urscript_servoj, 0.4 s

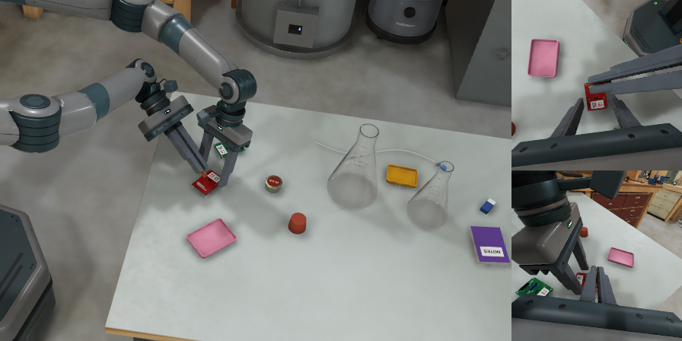R joints 81 -22 -109 58 -141 91 113, 730 180 78, 75 -32 -57, -40 -92 0, 6. L joints 79 25 -85 53 97 -83 -88, 753 209 29, -11 -24 -97, -92 40 0, 63. Torso joints 646. Camera 1098 -900 1369, -14 65 -75, 95 30 9
servoj([1.4194, -0.3832, -1.9080, 1.0151, -2.4629, 1.5896, 1.9772]) # right
rq_move(244) # right
servoj([1.3727, 0.4433, -1.4912, 0.9208, 1.6934, -1.4417, -1.5341]) # left
rq_move(130) # left
set_torso([0.646])

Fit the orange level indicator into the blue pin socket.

servoj([1.5019, -0.2232, -1.9084, 1.3322, -2.4992, 1.5344, 1.9540]) # right
rq_move(255) # right
servoj([1.3914, 0.5032, -1.4628, 0.9871, 1.7025, -1.4412, -1.4276]) # left
